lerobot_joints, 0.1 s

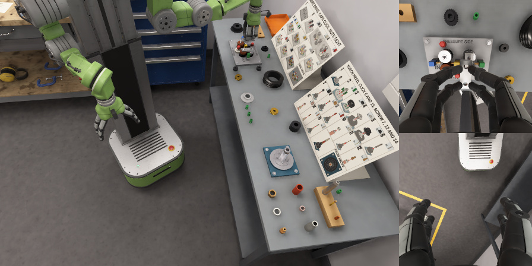R joints -8 -67 95 83 122 146 39, 330 -160 966, 0 0 -100, 0 100 0, 126, tips 18 -74 147, 18 74 147, -18 74 147, -18 -74 147. L joints 84 -4 75 31 46 -128 115, 133 665 927, 0 1 -100, 89 -45 0, 8, tips 19 11 146, 18 -13 146, -18 -13 146, -18 14 146. Torso joints 748. Base. Camera 953 -222 1761, -45 32 -83, 55 83 2
{"right_j1.pos": -7.9, "right_j2.pos": -67.1, "right_j3.pos": 95.3, "right_j4.pos": 83.5, "right_j5.pos": 121.6, "right_j6.pos": 146.1, "right_j7.pos": 39.4, "right_grip.pos": 100, "right_thumb_x.pos": 18.4, "right_thumb_y.pos": -73.8, "right_thumb_z.pos": 146.7, "right_index_x.pos": 18.4, "right_index_y.pos": 73.7, "right_index_z.pos": 146.7, "right_middle_x.pos": -18.4, "right_middle_y.pos": 73.7, "right_middle_z.pos": 146.7, "right_ring_x.pos": -18.4, "right_ring_y.pos": -73.7, "right_ring_z.pos": 146.7, "left_j1.pos": 83.5, "left_j2.pos": -3.6, "left_j3.pos": 75.0, "left_j4.pos": 31.3, "left_j5.pos": 45.5, "left_j6.pos": -127.8, "left_j7.pos": 115.3, "left_grip.pos": 7, "left_thumb_x.pos": 18.9, "left_thumb_y.pos": 11.3, "left_thumb_z.pos": 145.5, "left_index_x.pos": 18.4, "left_index_y.pos": -13.0, "left_index_z.pos": 145.6, "left_middle_x.pos": -18.4, "left_middle_y.pos": -13.1, "left_middle_z.pos": 145.9, "left_ring_x.pos": -18.4, "left_ring_y.pos": 13.8, "left_ring_z.pos": 146.2, "t1.pos": 748.5, "forward.pos": 0.0, "left.pos": 0.0, "turn_left.pos": 0.0}

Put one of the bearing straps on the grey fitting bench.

{"right_j1.pos": -8.0, "right_j2.pos": -67.1, "right_j3.pos": 95.3, "right_j4.pos": 83.5, "right_j5.pos": 121.6, "right_j6.pos": 146.1, "right_j7.pos": 39.4, "right_grip.pos": 100, "right_thumb_x.pos": 18.4, "right_thumb_y.pos": -73.8, "right_thumb_z.pos": 146.7, "right_index_x.pos": 18.4, "right_index_y.pos": 73.6, "right_index_z.pos": 146.7, "right_middle_x.pos": -18.4, "right_middle_y.pos": 73.6, "right_middle_z.pos": 146.7, "right_ring_x.pos": -18.4, "right_ring_y.pos": -73.6, "right_ring_z.pos": 146.7, "left_j1.pos": 76.9, "left_j2.pos": -9.5, "left_j3.pos": 78.7, "left_j4.pos": 32.3, "left_j5.pos": 44.9, "left_j6.pos": -126.5, "left_j7.pos": 121.2, "left_grip.pos": 0, "left_thumb_x.pos": 18.9, "left_thumb_y.pos": 1.5, "left_thumb_z.pos": 141.3, "left_index_x.pos": 18.4, "left_index_y.pos": 3.9, "left_index_z.pos": 137.6, "left_middle_x.pos": -18.4, "left_middle_y.pos": 4.8, "left_middle_z.pos": 138.0, "left_ring_x.pos": -18.4, "left_ring_y.pos": -5.3, "left_ring_z.pos": 137.2, "t1.pos": 748.5, "forward.pos": 0.0, "left.pos": -0.1, "turn_left.pos": 0.0}
